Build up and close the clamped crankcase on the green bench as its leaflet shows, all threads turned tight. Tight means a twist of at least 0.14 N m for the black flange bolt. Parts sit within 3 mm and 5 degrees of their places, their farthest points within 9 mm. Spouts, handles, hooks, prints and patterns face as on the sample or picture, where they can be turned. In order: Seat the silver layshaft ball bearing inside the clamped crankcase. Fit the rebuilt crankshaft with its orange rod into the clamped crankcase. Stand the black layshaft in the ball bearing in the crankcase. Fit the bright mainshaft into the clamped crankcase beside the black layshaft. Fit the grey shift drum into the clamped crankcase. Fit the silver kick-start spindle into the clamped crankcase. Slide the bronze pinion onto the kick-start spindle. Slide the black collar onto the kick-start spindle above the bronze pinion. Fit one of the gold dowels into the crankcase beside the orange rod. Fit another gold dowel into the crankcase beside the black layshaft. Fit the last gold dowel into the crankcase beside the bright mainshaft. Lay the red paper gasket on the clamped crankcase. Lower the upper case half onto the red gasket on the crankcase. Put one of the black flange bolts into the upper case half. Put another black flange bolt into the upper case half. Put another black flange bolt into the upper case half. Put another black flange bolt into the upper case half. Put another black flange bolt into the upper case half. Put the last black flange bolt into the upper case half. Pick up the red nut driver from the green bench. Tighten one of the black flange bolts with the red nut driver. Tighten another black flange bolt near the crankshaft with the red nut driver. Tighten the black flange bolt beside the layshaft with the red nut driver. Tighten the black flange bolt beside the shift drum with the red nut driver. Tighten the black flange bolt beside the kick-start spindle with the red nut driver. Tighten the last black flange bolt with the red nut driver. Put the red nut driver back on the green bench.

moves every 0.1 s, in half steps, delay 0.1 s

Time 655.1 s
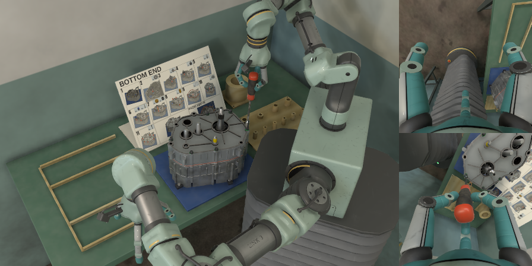C545 R540726538501600500442501581027t500477646i517510646m482511646e576681597 L463745413500600500414500552142t500582646i571459647m429459647e498703354

hold
R501498498
hold
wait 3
R504498499499486502500
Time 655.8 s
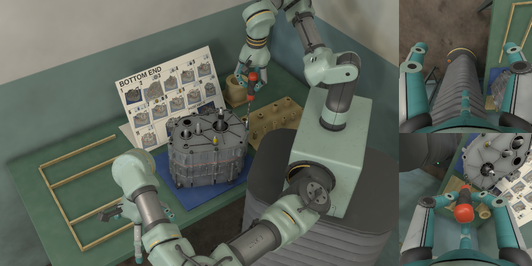C545 R540726537501600500442501581027t500477646i517510646m482511646e576681597 L463745413500600500414500552142t500582646i571459647m429459647e498703354

R504500499499472502500
R506500502499460502500i491493495m512489493
R506500502500454500500
R506500502500452500500
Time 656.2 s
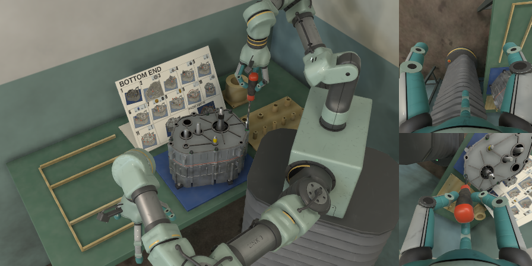C545 R540727537500600499431500573027t500477646i517510646m482511646e576681597 L463745413500600500414500552142t500582646i571459647m429459647e498703354

R504500501500454500500
R504500501500466500500
hold
hold
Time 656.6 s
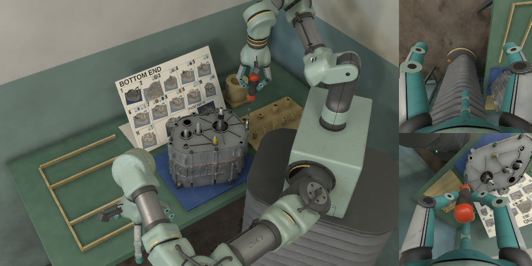C545 R541727538500600499417501555027t500477647i517510646m482511646e576682597 L463745413500600500414500552142t500582646i571459647m429459647e498703354

hold
hold
Ri492493496
hold
hold
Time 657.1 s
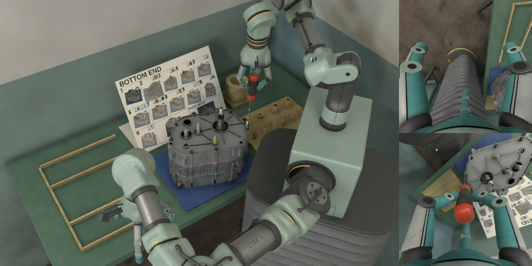C545 R541727538500600499415501553027t500477647i517510646m482511646e576682597 L463745413500600500414500552142t500582646i571459647m429459647e498703354

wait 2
R504500499
R504502499
R503502499500506500500
R502502501500514500500e502498501
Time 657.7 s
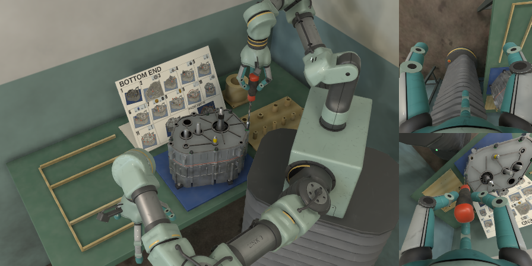C545 R541727538500600499416501554027t500477647i517510646m482511646e576682597 L463745413500600500414500552142t500582646i571459647m429459647e498703354

R502500501500522500500
R502500501500526500500
R504498499500514500500
R504498499499492502500
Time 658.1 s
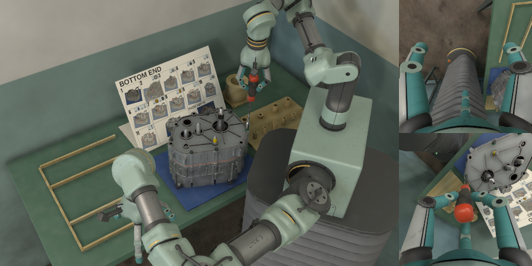C545 R541728538500600499422501563027t500477647i517509646m482511646e576682597 L463745413500600500414500552142t500582646i571459647m429459647e498703354

R503498499499470502500
R502500501500456500500
hold
R502500501500492500500
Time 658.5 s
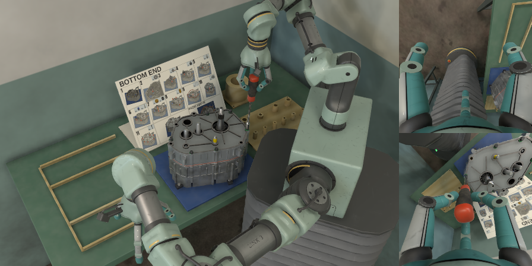C545 R541728538500600499413501549027t500477647i517509646m482511646e576682597 L463745413500600500414500552142t500582646i571459647m429459647e498703354

R503500499500512500500
R504502499
R504502501i492494497m512488493
hold
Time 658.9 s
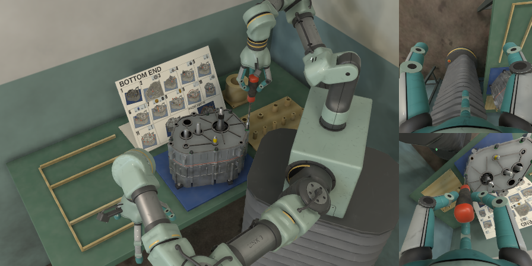C545 R541729538500600499415501553027t500477647i517509646m482511646e576682597 L463745413500600500414500552142t500582646i571459647m429459647e498703354

hold
hold
R503498499500548500500
R503498499500594500500
R501498498500634500500e497496497
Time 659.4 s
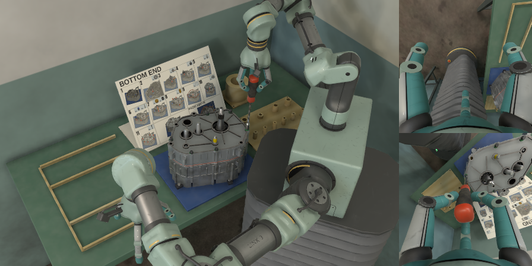C545 R541729538500600499421501562027t500477647i517509646m482511646e576683598 L463745413500600500414500552142t500582646i571459647m429459647e498703354

R501498498500648500500
R501498498500654500500
R501498498500656500500
R501498498500658500500
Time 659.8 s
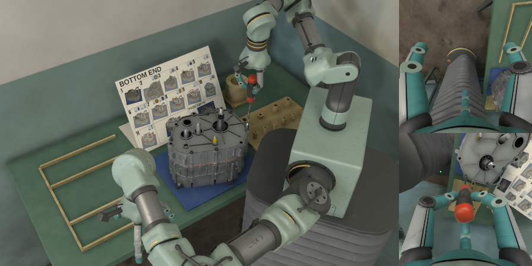C545 R540729538500600499477500597027t500477647i517509646m482511646e576682597 L463745413500600500414500552142t500582646i571459647m429459647e498703354

R503498499500658500500
R503498499500658500500e496498499
R503498499500658500500
R502498501500658500500
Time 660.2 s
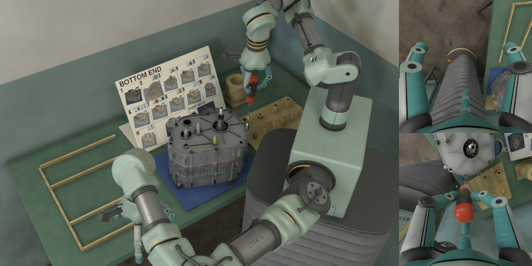C545 R540729537500600500558500582027t500477647i517509646m482511646e575682597 L463745413500600500414500552142t500582646i571459647m429459647e498703354

R502498501500658500500
R504498501500658500500e500500500
R503498499500656500500
R503498499500656500500
